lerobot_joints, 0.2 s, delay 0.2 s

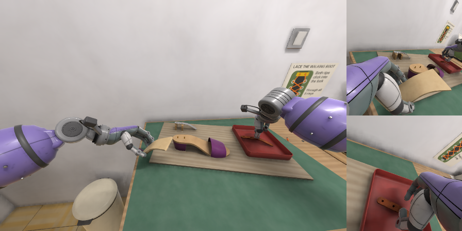R joints 111 61 -65 89 47 -87 60, 618 -420 44, -5 -7 -100, 79 -62 0, 10, tips 18 29 107, 18 65 108, 6 44 74, -10 40 66. L joints 109 56 -75 103 -66 39 -154, 542 60 73, -31 -73 -61, -92 39 0, 44, tips 15 -16 124, 21 -75 125, 4 -75 125, -12 -72 122. Torso joints 257. Base. Camera 221 -7 368, 88 -7 -46, -8 -100 0
{"right_j1.pos": 110.8, "right_j2.pos": 60.7, "right_j3.pos": -64.9, "right_j4.pos": 88.9, "right_j5.pos": 47.1, "right_j6.pos": -86.9, "right_j7.pos": 59.8, "right_grip.pos": 11, "right_thumb_x.pos": 18.0, "right_thumb_y.pos": 28.9, "right_thumb_z.pos": 106.7, "right_index_x.pos": 17.8, "right_index_y.pos": 65.0, "right_index_z.pos": 107.9, "right_middle_x.pos": 6.4, "right_middle_y.pos": 43.9, "right_middle_z.pos": 73.7, "right_ring_x.pos": -9.9, "right_ring_y.pos": 40.4, "right_ring_z.pos": 65.6, "left_j1.pos": 109.0, "left_j2.pos": 55.9, "left_j3.pos": -74.5, "left_j4.pos": 102.9, "left_j5.pos": -65.8, "left_j6.pos": 39.4, "left_j7.pos": -154.4, "left_grip.pos": 46, "left_thumb_x.pos": 14.9, "left_thumb_y.pos": -16.1, "left_thumb_z.pos": 124.3, "left_index_x.pos": 20.8, "left_index_y.pos": -75.4, "left_index_z.pos": 125.0, "left_middle_x.pos": 3.6, "left_middle_y.pos": -75.0, "left_middle_z.pos": 124.9, "left_ring_x.pos": -12.2, "left_ring_y.pos": -72.1, "left_ring_z.pos": 121.9, "t1.pos": 256.8, "forward.pos": 0.0, "left.pos": 0.0, "turn_left.pos": 0.0}

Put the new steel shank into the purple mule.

{"right_j1.pos": 114.7, "right_j2.pos": 54.4, "right_j3.pos": -63.3, "right_j4.pos": 87.7, "right_j5.pos": 47.4, "right_j6.pos": -91.4, "right_j7.pos": 58.0, "right_grip.pos": 11, "right_thumb_x.pos": 17.9, "right_thumb_y.pos": 28.8, "right_thumb_z.pos": 106.7, "right_index_x.pos": 17.8, "right_index_y.pos": 64.8, "right_index_z.pos": 107.8, "right_middle_x.pos": 6.4, "right_middle_y.pos": 44.0, "right_middle_z.pos": 73.6, "right_ring_x.pos": -9.9, "right_ring_y.pos": 40.1, "right_ring_z.pos": 65.3, "left_j1.pos": 109.0, "left_j2.pos": 55.9, "left_j3.pos": -74.5, "left_j4.pos": 102.8, "left_j5.pos": -65.7, "left_j6.pos": 39.4, "left_j7.pos": -154.5, "left_grip.pos": 30, "left_thumb_x.pos": 15.4, "left_thumb_y.pos": -37.1, "left_thumb_z.pos": 120.3, "left_index_x.pos": 20.5, "left_index_y.pos": -63.4, "left_index_z.pos": 122.6, "left_middle_x.pos": 4.1, "left_middle_y.pos": -69.4, "left_middle_z.pos": 123.9, "left_ring_x.pos": -12.5, "left_ring_y.pos": -70.0, "left_ring_z.pos": 120.8, "t1.pos": 256.8, "forward.pos": -0.1, "left.pos": 0.0, "turn_left.pos": 0.0}
